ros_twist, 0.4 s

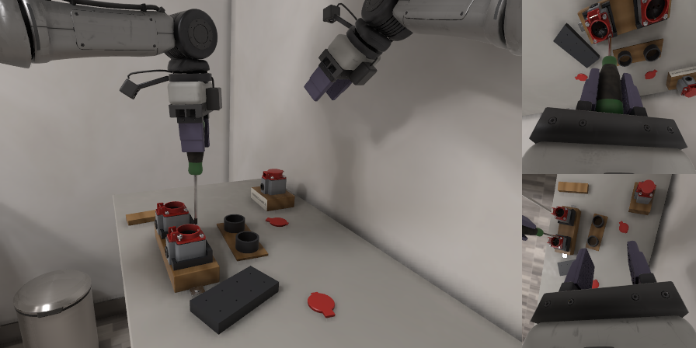R 293 -175 346, 29 60 -74, 91 -42 1, 50. L 140 15 249, 2 -6 -100, 96 28 0, 29. Base. Camera -353 -271 372, 91 30 -30, 33 -94 4

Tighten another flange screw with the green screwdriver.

right_twist: {linear: {x: 0.000, y: 0.000, z: 0.000}, angular: {x: 0.00, y: 0.00, z: 0.00}}
right_gripper: {position: 0.050}
left_twist: {linear: {x: -0.003, y: 0.001, z: -0.002}, angular: {x: 0.00, y: 0.00, z: -2.17}}
left_gripper: {position: 0.000}
cmd_vel: {linear: {x: 0.000, y: 0.000}, angular: {z: 0.000}}
